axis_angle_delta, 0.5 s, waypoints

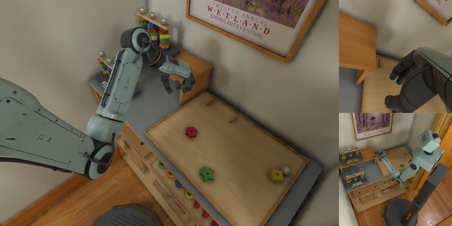R 567 -97 183, 3 -3 -100, 58 -82 4, 37, tips 19 28 149, 31 84 150, 9 84 150, -13 48 80. Base. Camera 55 -283 678, 59 25 -76, 39 -92 0

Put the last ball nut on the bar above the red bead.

position: -3.8 -19.4 -4.1; rotation: -0.06 0.00 -1.00 24.9; gripper: 3.7; thumb: -0.1 0.0 0.0; index: 0.0 0.0 0.0; middle: 0.0 0.0 0.0; ring: 0.0 0.0 0.0
base: 0.0 0.0 0.0
